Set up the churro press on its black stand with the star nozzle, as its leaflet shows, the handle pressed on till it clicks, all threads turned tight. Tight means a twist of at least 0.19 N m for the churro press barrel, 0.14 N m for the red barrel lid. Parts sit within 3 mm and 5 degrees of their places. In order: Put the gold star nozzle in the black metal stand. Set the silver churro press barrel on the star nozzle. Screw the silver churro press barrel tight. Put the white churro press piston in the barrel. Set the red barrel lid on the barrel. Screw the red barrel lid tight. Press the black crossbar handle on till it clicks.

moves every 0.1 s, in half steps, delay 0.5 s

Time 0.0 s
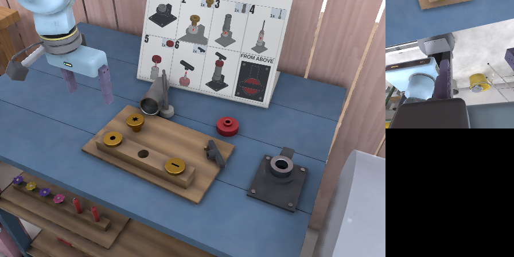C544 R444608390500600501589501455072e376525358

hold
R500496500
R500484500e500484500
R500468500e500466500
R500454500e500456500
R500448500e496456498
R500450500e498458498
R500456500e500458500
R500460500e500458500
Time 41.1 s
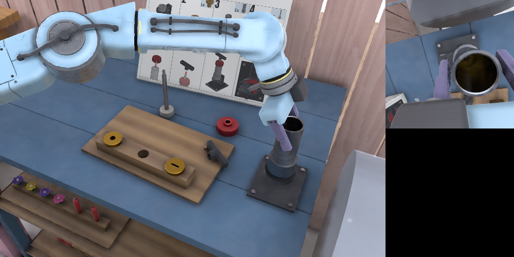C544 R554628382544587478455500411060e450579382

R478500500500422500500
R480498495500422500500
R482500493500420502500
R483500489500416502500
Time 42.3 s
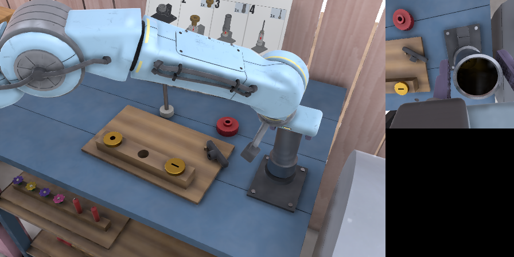C544 R543628383519587546593500462060e455563350

R507500511500548500490
R507500511500554500490
R509500511500558500490
R513500513500572500500
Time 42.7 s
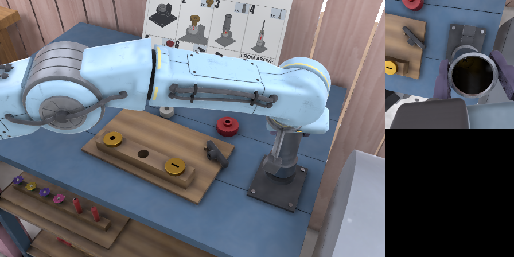C544 R543628380506587549599500488048e458575347

R515502511498582500500e471460574
R517500509498582500500
R518502507498580500500
R518502503498578500500
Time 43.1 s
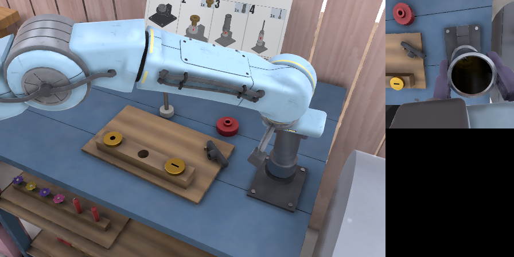C544 R544628382522586545589500455047e454561351

R516500501498576500500
R516500499498578500500
R516500497498576500500
R512498497498562498500
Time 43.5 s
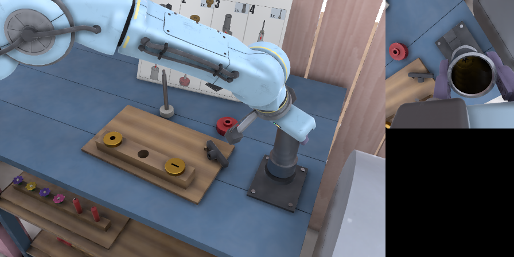C544 R547628383541586529556501417047e450556362

R510498497498550498500
R510498497496546498500
R510498497496544498500
R508498499496532498512
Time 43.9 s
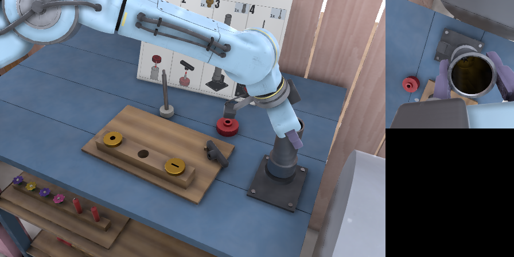C544 R551628383549587502502501400047e447563379

R504498506498500498500
R499498514498468498500
R489498513498444500500
R485500513498432500500
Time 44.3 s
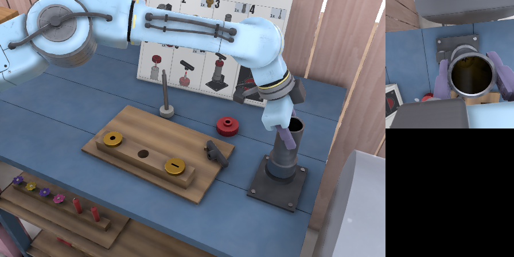C544 R553628382545587482462501408047e449576383

R483500511500428500500
R481500507500426502500
R480500505500424502500e505446434
R478500502500424500500e509458426
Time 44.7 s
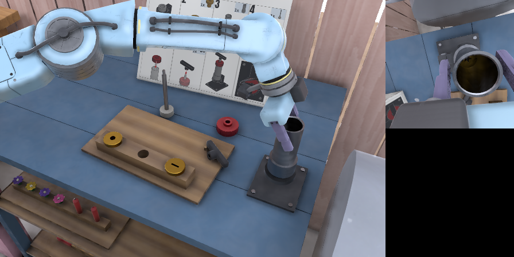C544 R553628383547587483464501407060e448573383

R480500499500424500500e516476419
R480498493502420500500e520494415
R481500489502416502500e524516418
R481500487500416502500
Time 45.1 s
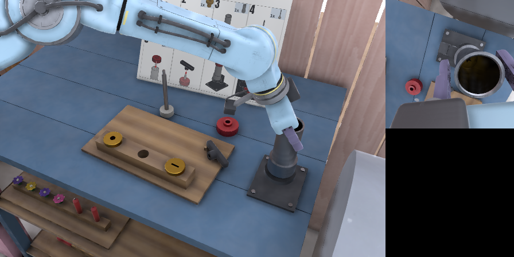C544 R550628385549587509518500402060e447559374

R487500485500430500500
R493502485502444500500
R495502486502450502500
R497502488500452502460
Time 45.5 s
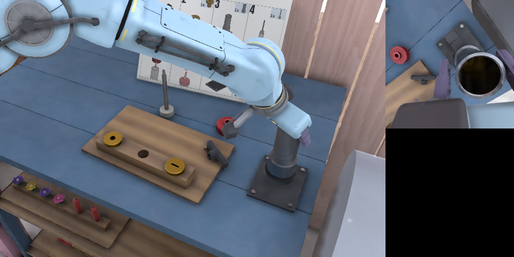C544 R546628385539587532564500423060e450556361

R499500492500470502460
R502502498500490500460
R502500500500500500460
R500500500500500500490
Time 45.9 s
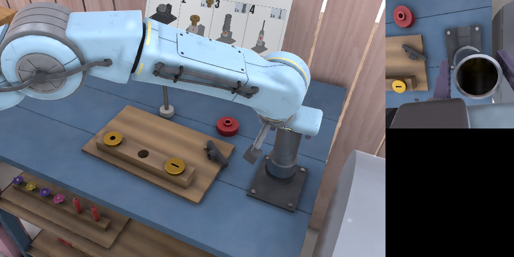C544 R543628382518586547594499466060e455564349

R500500500500500500490
R500500500500500500490
hold
hold
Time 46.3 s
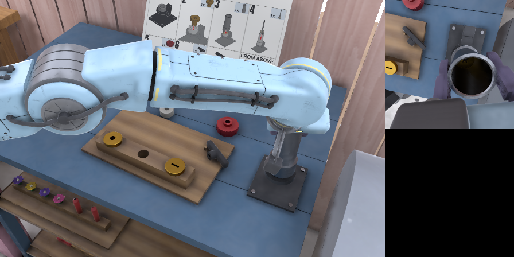C544 R543628381506587550599500489048e459576347

hold
R502500504500522500500
R505500508500544500500
R507500511500554500500
R507500509500556500500
R511500511498566500500
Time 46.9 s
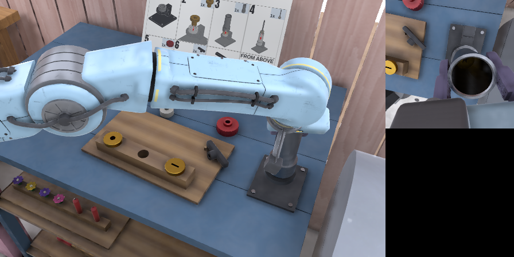C544 R543628381506587550599500489047e459576347

R513500511498578500500
R515500509498584500500
R516500507498582500500
R516500503498580502500
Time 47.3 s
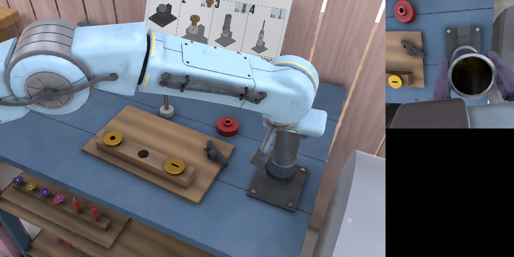C544 R544628382518586547593500464047e456565349

R516500501498578502500
R516500499498578500500
R514500497498578500500
R512498497498568498500
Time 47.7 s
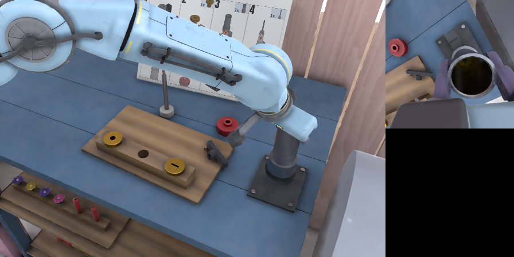C544 R547628383540586531561500421047e451556359

R510498497498554498500
R508498497498548498500
R508496497498546498500
R506496498496540498512
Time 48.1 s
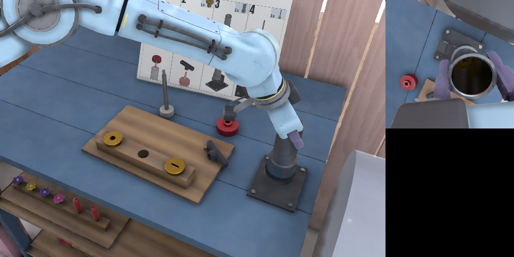C544 R551628383549587504507501400047e447561377

R504498506496510498500
R499500510498478498500
R493500512500452498500e472438530
R487500511500436500500
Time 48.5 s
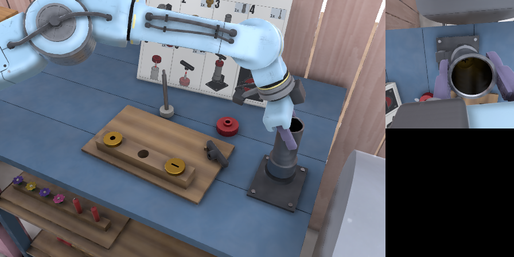C544 R553628382546587483464501407047e449574383

R483500513500428500500
R481500507500426500500
R477500506500424500500
R478498504500422500500
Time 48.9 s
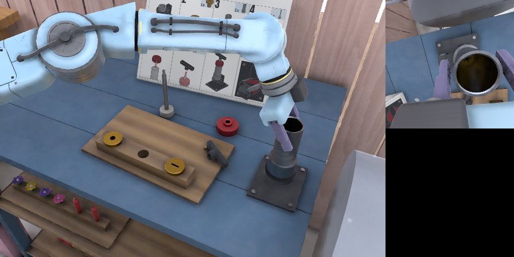C544 R554628383546587481461500408060e449575383

R480498499500422502500
R480498495500422502500
R481500491500418500500
R481502487500414500500e527530430
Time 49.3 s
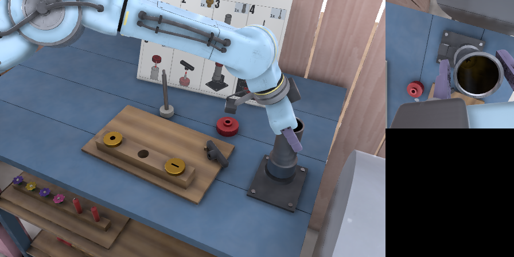C544 R550629385549587507513500401060e447559375

R487502483502426502500e526546450
R491502487502440502500
R493500487500448502500
R497500486500452502460
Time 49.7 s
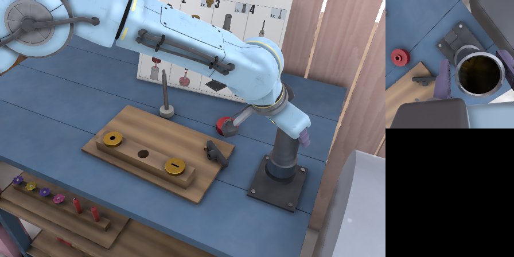C544 R546628385540587530560500420060e450556361

R501502488500464502460
R500504494500484500460
R502502504500510500460
R505502508500536500490
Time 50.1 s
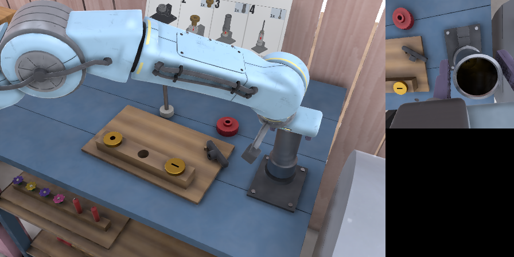C544 R543628383518587547593500464060e455563350

R507502511500550500490
R507500511500552500490
R509500511500560500500
R513502513498574500500
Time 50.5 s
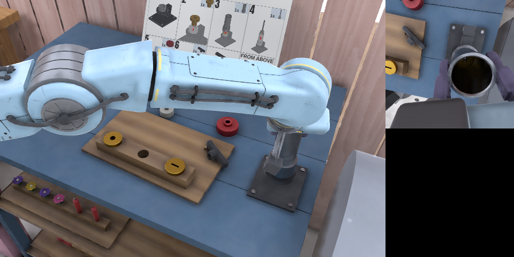C544 R542628380506587549599500489048e459576347

R517502511498584500500
R517500509498584500500
R518502505498580500500
R516502503498578500500
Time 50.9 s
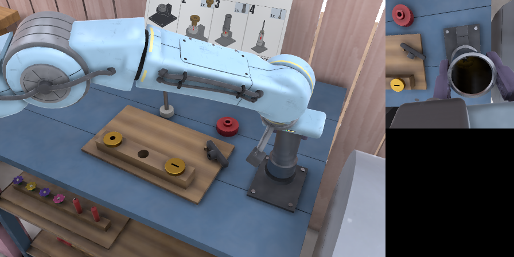C544 R544628382523586545589500454047e454561351

R518500501498578500500
R516500497498578500500
R516500497498572500500
R512498497498560498500
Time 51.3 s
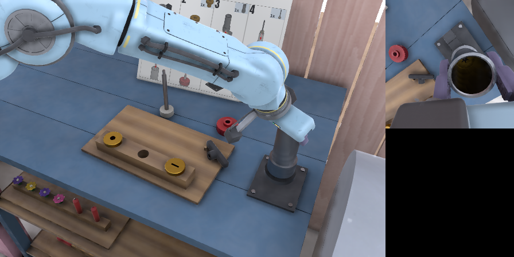C544 R548628384544587524547501412047e449556366

R510498497498550498500
R510498497498546498500
R510498497496546498512
R506498502496522496500
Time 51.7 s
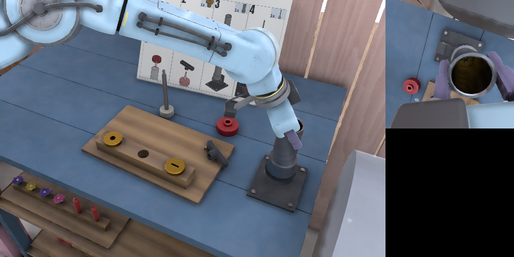C544 R551628383549587500498501400047e447563379

R501498508498490498500
R495498510500462500500
R489500509498440500500
R485500515498430500500e476422498
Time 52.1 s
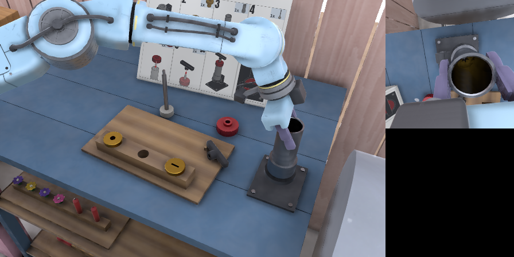C544 R553629381543588479455501411047e451580380

R481500513500426500500e488428471
R479502507500424500500
R478500502500424500500
R480498501500424500500
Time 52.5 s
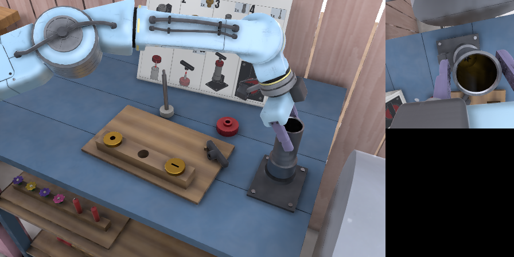C544 R553628383546587481462500408060e450576382

R482498497502424502500
R480498493502418502500
R481498487500414500500
R483500485500420500500
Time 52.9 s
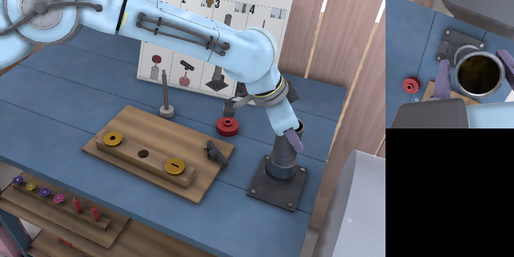C544 R549629385549587511523500403060e447558372

R489502485502436502500
R493502485502446502500
R497502486500450502500
R499502488500458502460
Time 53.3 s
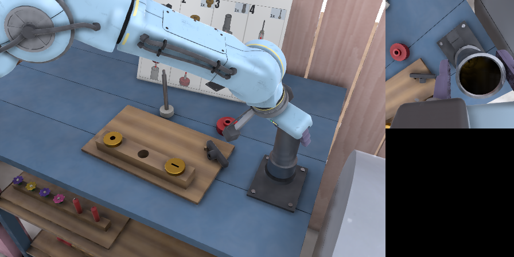C544 R545628385534587536574500432060e452557354

R500502494500476500460
R502500500500500500460
R504498504500526500460
R505498508500544500490e481430515
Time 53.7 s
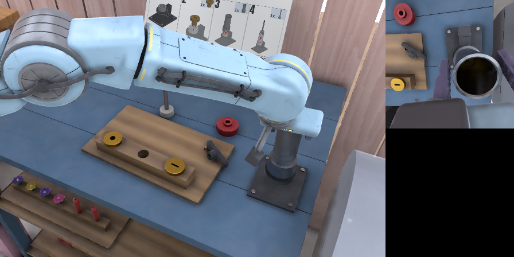C544 R542628382514587548596500474060e457569347

R507498509500552500490e476432526
R509498511500558500490
R511498511498570500500
R515498511498580500500
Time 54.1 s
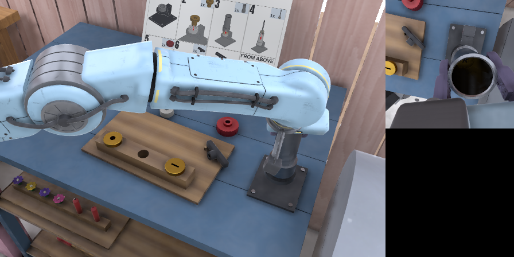C544 R543629381506587549599500487048e459575347

R515498509498584500500
R516498505498580500500
R516500503498580500500
R516498501498578500500
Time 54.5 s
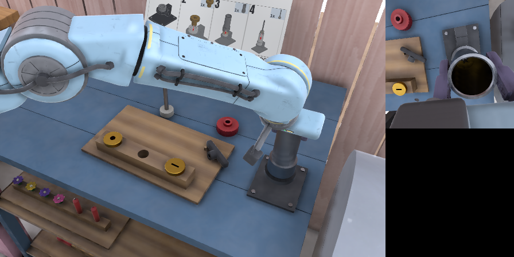C544 R544629382524586545588500453047e454562351

R516498499498580500500
R514498497498576500500
R512496497498564498500
R510496497498552498500
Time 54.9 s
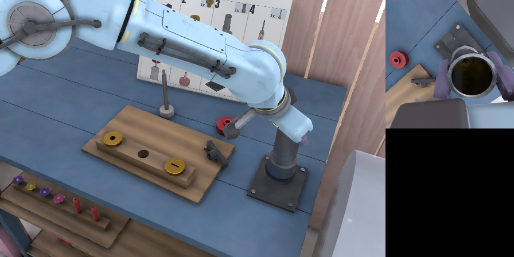C544 R549629384546586521540501408047e448558370

R508496497496546498500
R508496497496546498500
R506496500496536498512
R502496506496504498500
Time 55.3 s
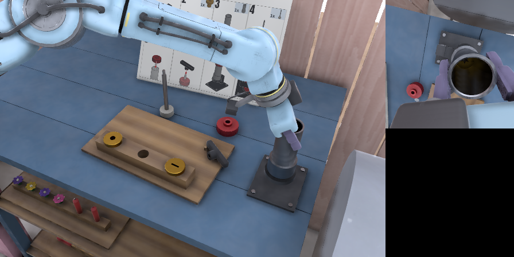C544 R552629383549587493484501401047e447570383

R497498512498470498500
R491500511500446500500
R485500513500434500500
R483500513498430500500e485428483
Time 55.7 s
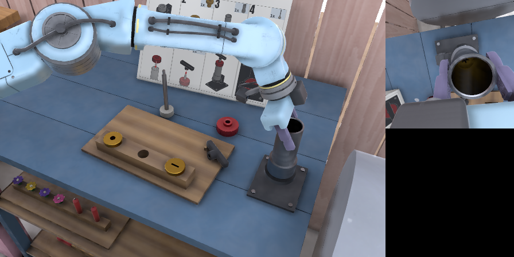C544 R553629381544587478455501411047e450579382

R481500509498426502500e497436458
R480500505500424502500e507442434
R480498501502424500500
R478500498500422500500
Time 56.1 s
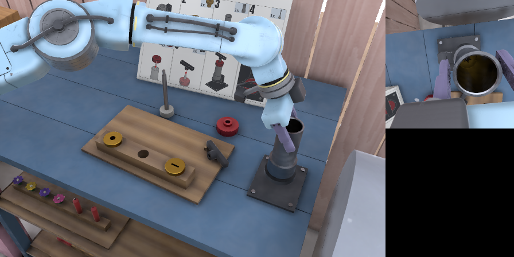C544 R553629383547587485470501405060e448574383

R480500495500422500500
R481498491502418502500
R483500485502416502500
R487502483502426500500
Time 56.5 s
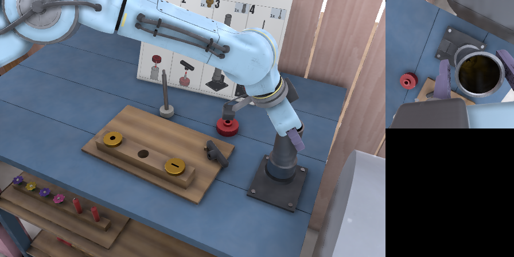C544 R549629385548587511524500403060e447559375

R491502485500442502500
R495500486500450502500
R497500488500454502460
R501502490500470500460
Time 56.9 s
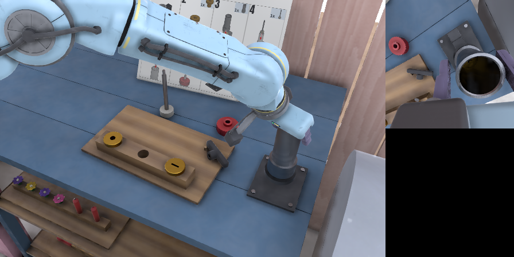C544 R544628384530587539579500439060e453559353

R502502498500488500460
R500500500500498500460
R500500500500500500490
R500500500500500500490
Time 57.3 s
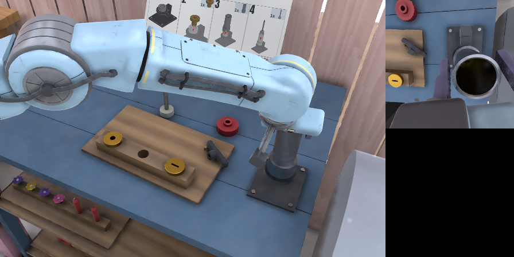C544 R542628381511587549598500479060e458572348

R500500500500500500490
hold
hold
hold
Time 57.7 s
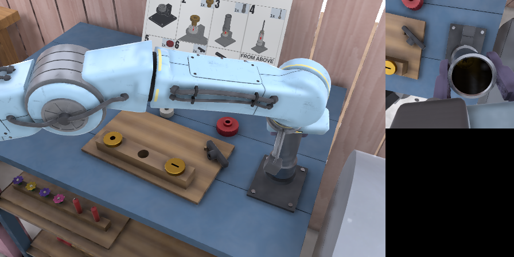C544 R543628381506587549599500489048e459576347

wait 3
R504500504500522500500
R505500508500544500500
R507500511500552500500
R507500509500554500500
R511500511500566500500e475448544
R513500511498578500500
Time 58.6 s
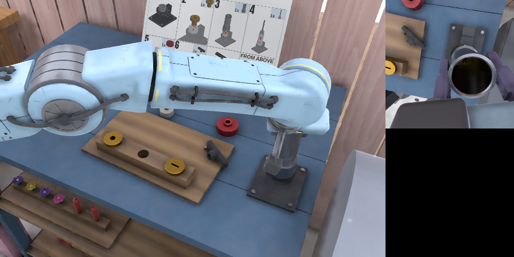C544 R543628381507587549599500487047e459576347

R515500509498584500500
R516500507498582500500
R516502503498578500500
R516500501498576500500
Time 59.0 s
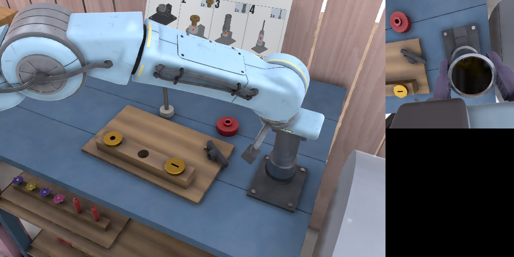C544 R545629383529586542582500443047e453560353

R516500499498578500500
R516500497498578500500
R512498497498566500500
R510498497498554498500
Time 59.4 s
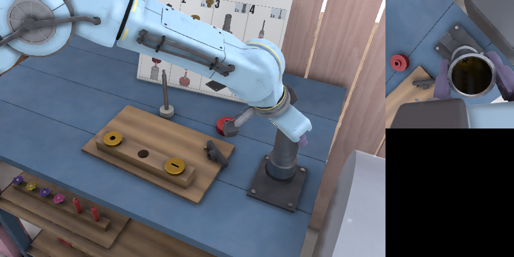C544 R549629384547586518535501406047e448557369

R508498499498546498500
R508498497498544498500
R506498498496538498512
R504498506496510498500
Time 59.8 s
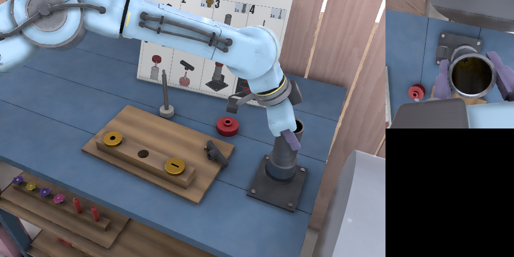C544 R552629382548587491481501402047e447569382

R499500510498478498500
R493500510500452500500
R485500513500436500500
R483502513500428500500
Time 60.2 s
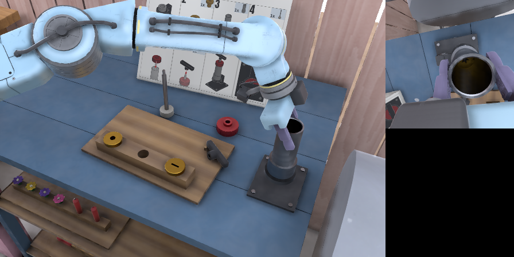C544 R553629381543587478453501412048e450578382

R481500509500426502500e495432458
R480500505500426502500e504444440
R480500503500422500500e510454424
R480498499500424500500e516470417
